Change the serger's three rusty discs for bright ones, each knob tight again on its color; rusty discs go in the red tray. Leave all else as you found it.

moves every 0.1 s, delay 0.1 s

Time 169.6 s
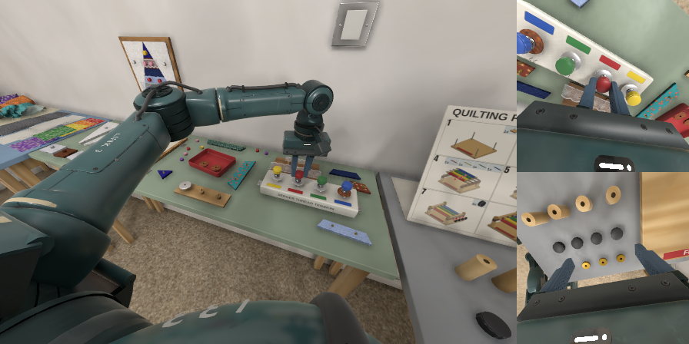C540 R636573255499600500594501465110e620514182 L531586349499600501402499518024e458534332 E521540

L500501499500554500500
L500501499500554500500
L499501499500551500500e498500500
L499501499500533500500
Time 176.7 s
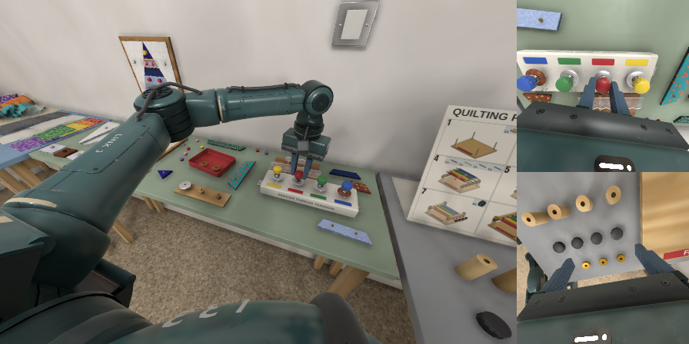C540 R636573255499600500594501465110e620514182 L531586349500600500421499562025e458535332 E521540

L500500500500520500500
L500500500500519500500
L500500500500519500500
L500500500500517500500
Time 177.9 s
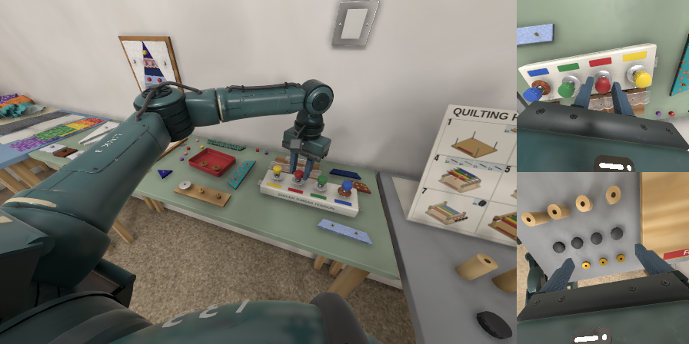C540 R636572255499600500594501465110e620514182 L531586349499600500421499561034e458534332 E521540

L500500500500444500500e498495499
L500500500500444500500
L500499500500444500500
L500500500500443500500e501497500
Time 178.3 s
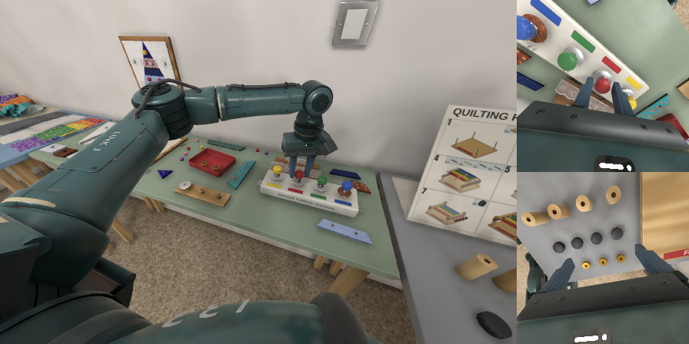C540 R636573255499600500594501465110e620514182 L531586349500600501402500482034e458533332 E521540

L500501500500443500500
L500500500500444500500e500494499
L500500500500444500500
L500499500500443500500
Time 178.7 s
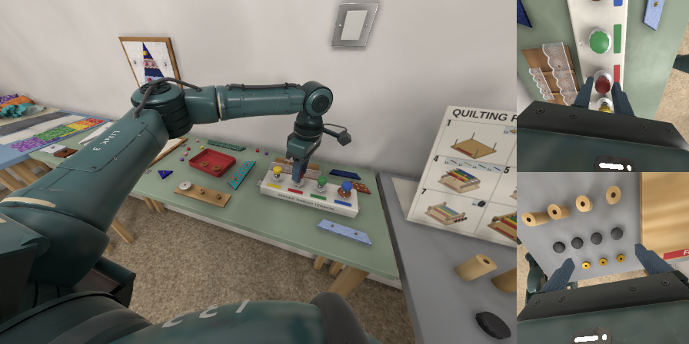C540 R637573255499600500594501465110e620514182 L531586349500600501447501415034e458532331 E521540

L500500500500443500500e500495499
L500500500499443500500
L500500500499443500500
L500501500500444500500e500495499
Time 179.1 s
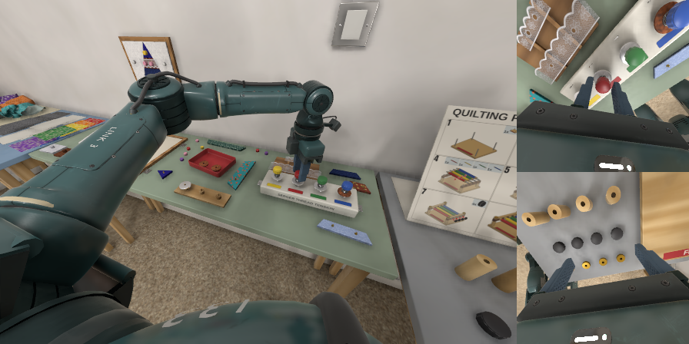C540 R636573255499600500594501465110e620514182 L531586349500600501528501404034e458530331 E521540

L500500500500443500500
L500499500500443500500e499492498
L500500500500443500500
L500500500500444500500
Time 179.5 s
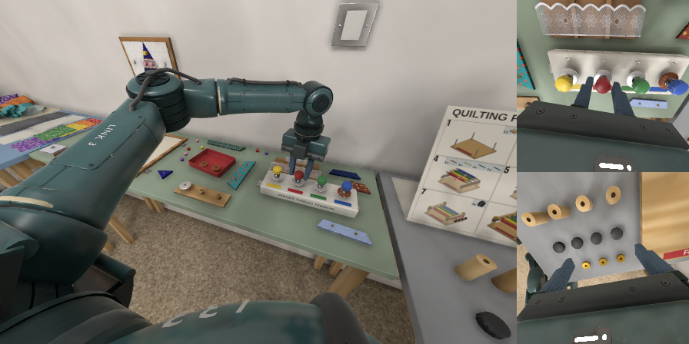C540 R637573255499600500594501465110e620514182 L531586349500600501590501457034e458528331 E521540

L500500500500444500500e500493498
L500500500500444500500
L500500500500452500482
L500500500500490500500
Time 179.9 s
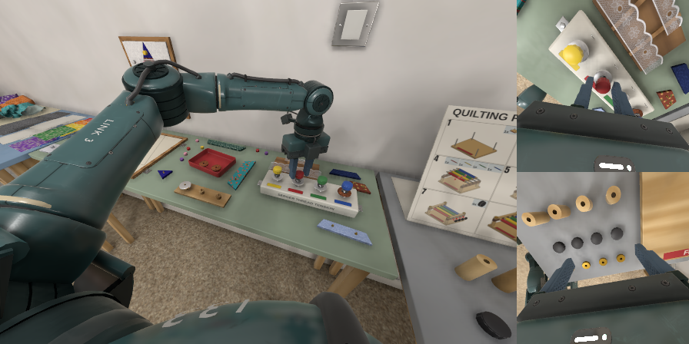C540 R636573255499600500594501465110e620514182 L531586349499600501593500538034e459525330 E521540

L500500500500531500500e500503501
L500500500500552500500
L500500500500557500500
L500500500500557500500e499504501
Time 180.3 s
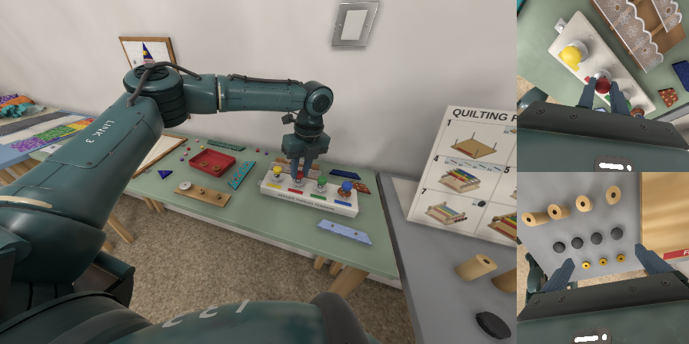C540 R637573255499600500594501465110e620514182 L531586349499600501599500514026e458526330 E521540

L500500500500557500500
L500500500500556500500
L500500500500557500500e499505501
L500500500500556500500
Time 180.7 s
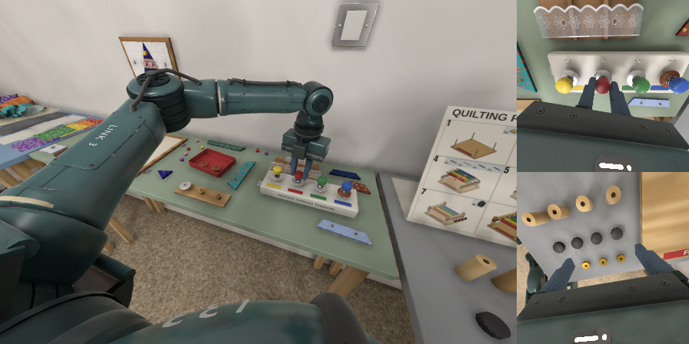C540 R636573255499600500594501465110e620514182 L531586349500600501577501436026e458529331 E521540

L500500500500556500500
L500500500500556500500e499502500
L500500500500557500500
L500500500500557500500
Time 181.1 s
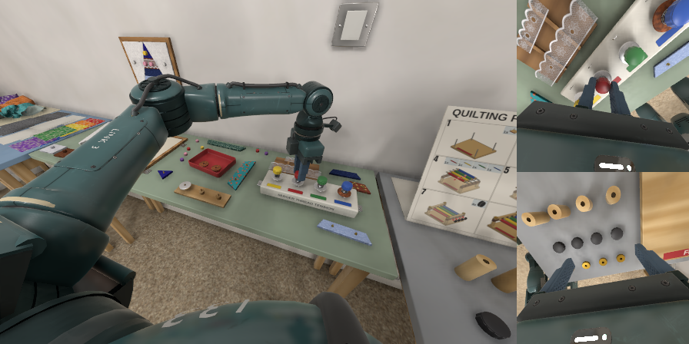C540 R636573255499600500594501465110e620514182 L531586349500600501505501400026e458531331 E521540

L500500500500557500500
L500500500500557500500e499501500
L500500500500556500500
L500500500500556500500
